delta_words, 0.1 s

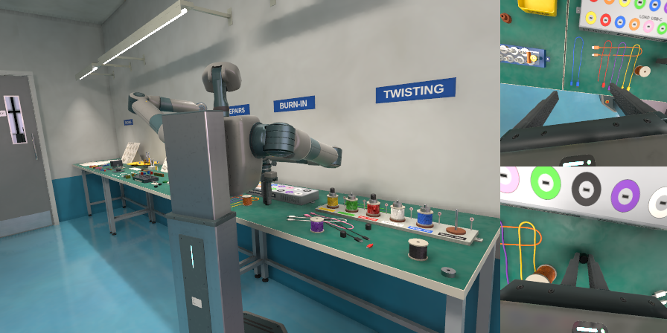R 64 436 1499, 0 100 0, 67 0 -74, 20. L -287 173 1712, 0 100 0, 85 0 -53, 128. Base. Camera 456, -1 16 99, 100 6 0

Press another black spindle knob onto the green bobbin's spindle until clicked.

R up 30 near 1 close 20 L right 0 tipaway 0 B500500500
